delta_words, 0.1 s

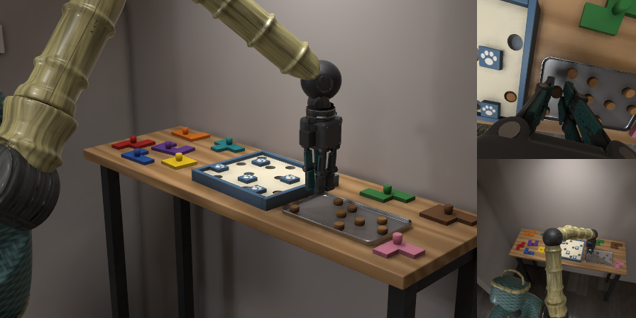R 173 539 1475, 1 100 0, 60 -1 -80, 19. Base. Camera 597, 0 31 95, 100 1 0

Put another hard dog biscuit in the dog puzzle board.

R left 3 up 10 away 32 tipaway 0 close 5 B500500500
